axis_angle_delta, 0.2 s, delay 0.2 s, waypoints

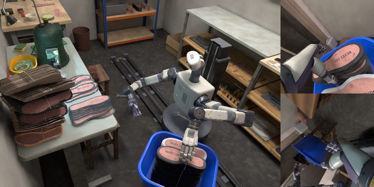R 519 -25 529, -3 95 31, 11 31 -94, 47, tips 15 16 124, 21 78 125, 4 77 125, -12 78 122, -27 80 110. L 506 508 723, 15 15 -98, -69 -69 -21, 96, tips 15 16 121, 21 -110 122, 4 -110 123, -13 -111 120, -28 -108 100. Base. Camera 1066 985 1706, -37 -66 -65, -90 44 6

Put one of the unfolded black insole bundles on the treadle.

right position: 0.0 0.0 0.0; gripper: 4.6; thumb: 0.0 0.0 0.0; index: 0.0 0.0 0.0; middle: 0.0 -0.1 0.0; ring: 0.0 0.0 0.0
left position: 0.1 0.2 -4.1; rotation: 0.67 -0.35 -0.66 0.5; thumb: 0.0 -0.1 0.0; index: 0.0 0.0 0.1; middle: 0.0 0.0 0.0; ring: 0.0 -0.1 -0.1; little: 0.0 0.0 0.0
base: 0.0 0.0 0.0
